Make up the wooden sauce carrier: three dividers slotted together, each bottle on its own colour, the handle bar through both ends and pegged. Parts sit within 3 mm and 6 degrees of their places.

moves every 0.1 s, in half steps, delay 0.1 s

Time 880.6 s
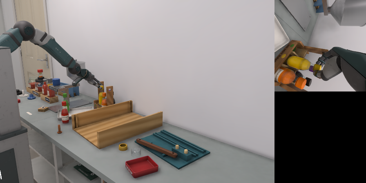C515 R437598634574567507490501600018t515530624i524564625m507564625e360504549

R500528500
R498524500
R498516500
R498508500
hold
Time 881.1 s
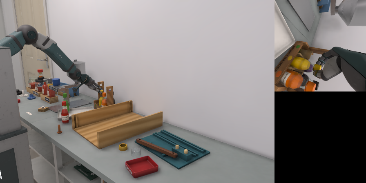C515 R437605634574567507490501600018t515530624i524564625m507564625e362508551

hold
R500500500
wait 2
Rt500508498i500496499m499495498
Rt500503499i500499499m500498499
Rt500499500i500501500m500501500
Rt500497500i500504500m501503500
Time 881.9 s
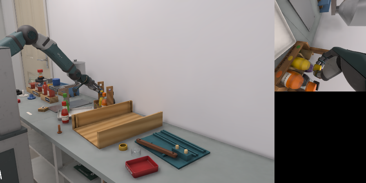C515 R437605634574567507490501600019t515530624i524564625m506564625e362508551

Rt500495500i500505500m500505500
Rt500492500i500508500m500508500
Ri500506500m500506500
R500500500t500497500m500503500
hold
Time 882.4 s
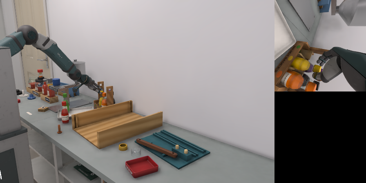C515 R437606634574567507490501600034t515522624i524571625m507572625e362508551

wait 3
R498498500
R494492499
R490480499500498500500
R480464496
R472452493502500502500
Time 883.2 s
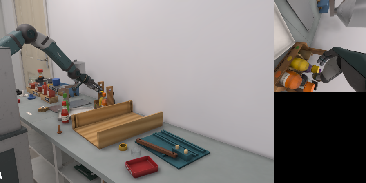C515 R436603634574566507490501599036t515521624i524573625m507573625e361507551

R468456481505506511500
R467468471510514521500
R469480463514520525500
R473486461514522525500
R476488460514522525500
